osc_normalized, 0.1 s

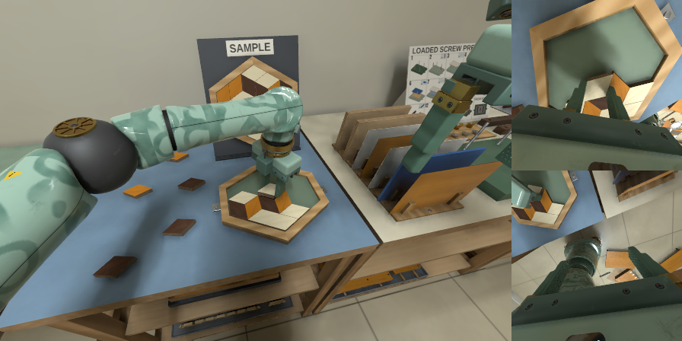R 379 -256 280, 0 0 -100, 0 -100 0, 110. L 561 -72 45, 0 2 -100, -79 -61 -1, 37. Base. Camera 222 -6 421, 73 -5 -68, -7 -100 0

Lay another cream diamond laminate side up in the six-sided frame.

[0.000, 0.000, 0.000, 0.000, 0.000, 0.000, -1.00, -0.004, -0.002, -0.016, 0.000, 0.000, 0.000, 0.50, 0.000, 0.000, 0.000]
